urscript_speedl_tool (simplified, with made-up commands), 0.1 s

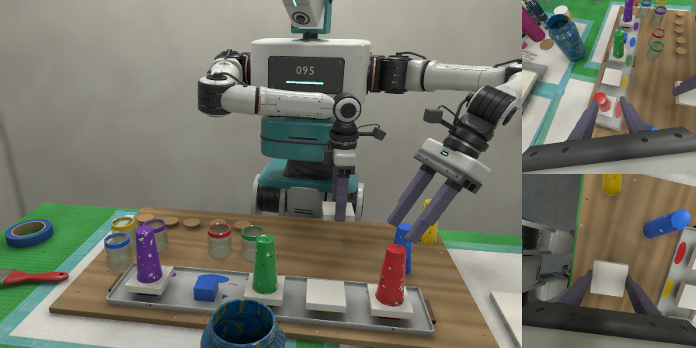R 197 454 902, 1 100 0, -9 0 -100, 75. L 269 369 655, -51 85 -11, -23 -1 97, 52. Base. Camera 562, 0 37 93, 100 0 0

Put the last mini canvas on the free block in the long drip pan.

right: speedl(in_tool([-0.198, 0.184, -0.123, 0.00, 0.00, 0.00]), a=5)
right: rq_move(117)
left: speedl(in_tool([-0.141, 0.182, -0.091, -0.21, 0.20, 0.36]), a=5)
left: rq_move(146)
set_base([0.000, 0.000, 0.00])
